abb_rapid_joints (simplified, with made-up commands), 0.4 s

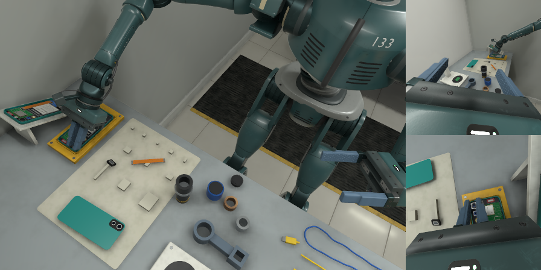R joints 65 74 -86 82 -104 32 15, 553 -503 35, 61 -1 -79, -1 -100 0, 13. L joints 9 12 8 137 -104 74 -50, 402 103 277, 49 -87 -7, -83 -44 -36, 110. Torso joints 379. Base. Camera 808 -13 773, -54 -24 -81, -53 84 11
T_ROB_R: MoveAbsJ [64.8,74.0,-85.8,81.7,-104.2,32.0,15.5], v10, fine, tool0;
T_ROB_R: g_MoveTo 13.4;
T_ROB_L: MoveAbsJ [8.7,12.2,7.8,136.6,-103.5,74.2,-49.5], v10, fine, tool0;
T_ROB_L: g_MoveTo 110.0;
Set_torso [378.6];
Set_base [0.0,0.0,0.0];

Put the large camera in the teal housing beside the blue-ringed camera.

T_ROB_R: MoveAbsJ [64.7,74.1,-85.8,81.8,-104.4,32.0,15.7], v10, fine, tool0;
T_ROB_R: g_MoveTo 17.4;
Set_base [-0.1,-0.2,0.0];
